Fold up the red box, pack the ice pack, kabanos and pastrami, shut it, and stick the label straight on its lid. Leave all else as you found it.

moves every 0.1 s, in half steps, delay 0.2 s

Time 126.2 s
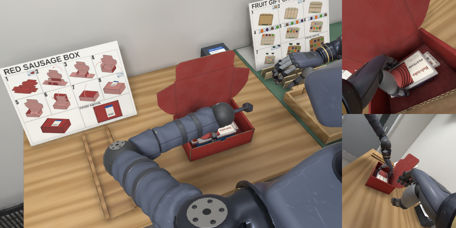C548 R593663432451587491415450485050t515514624i521579625m504580625r487580622l473582609e679622379 L526697409500600500534500406087t515504624i521402626m504402626r487402622l472404606e463646344

Lt500502500i500498499
Lt500501500m500498500
Li500496499
Li500495498
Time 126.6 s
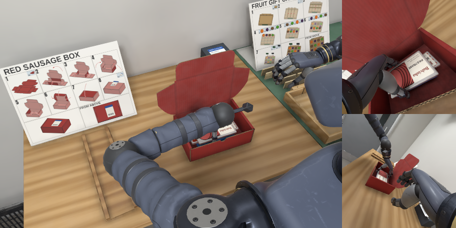C548 R593663432451587491415450485050t515514624i521579625m504580625r487580622l473582609e679622379 L526697409500600500534500406093t515508624i521401626m504397626r487397622l472400605e463646344

hold
Lt500501500i500499500r500499500l500499499
Lt500502500m500499500l500498499
Li500498500
Li500498500
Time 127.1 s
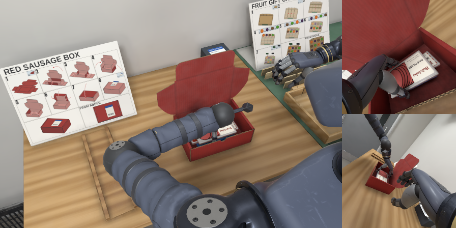C548 R593663432451587491415450485050t515514624i521579625m504580625r487580622l473582609e679622379 L526697409500600500534500406094t515508624i521400626m504397626r487396622l472400604e463646344

Li500498500l500499500
Re501512496
Re498520499
Re499528494 Lt500501500
